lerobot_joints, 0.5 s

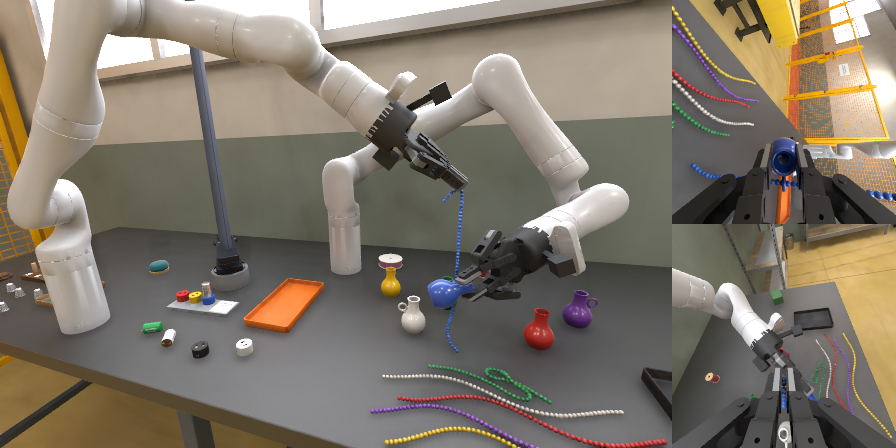R joints 54 39 -9 69 13 23 157, 478 349 323, 40 65 -65, 75 -64 -18, 5. L joints -42 62 -9 81 -46 91 -113, 514 374 145, 3 -95 -30, -17 -30 94, 24. Camera 883 -5 397, -90 34 -28, 36 93 -5
{"right_j1.pos": 53.9, "right_j2.pos": 38.8, "right_j3.pos": -8.5, "right_j4.pos": 68.8, "right_j5.pos": 13.0, "right_j6.pos": 23.2, "right_j7.pos": 157.1, "right_grip.pos": 5, "left_j1.pos": -42.3, "left_j2.pos": 62.0, "left_j3.pos": -9.0, "left_j4.pos": 81.1, "left_j5.pos": -46.0, "left_j6.pos": 91.3, "left_j7.pos": -113.1, "left_grip.pos": 28}

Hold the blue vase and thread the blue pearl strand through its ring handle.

{"right_j1.pos": 53.9, "right_j2.pos": 38.8, "right_j3.pos": -8.5, "right_j4.pos": 68.8, "right_j5.pos": 13.0, "right_j6.pos": 23.2, "right_j7.pos": 157.1, "right_grip.pos": 0, "left_j1.pos": -42.3, "left_j2.pos": 62.0, "left_j3.pos": -9.0, "left_j4.pos": 81.1, "left_j5.pos": -46.1, "left_j6.pos": 91.4, "left_j7.pos": -113.1, "left_grip.pos": 0}
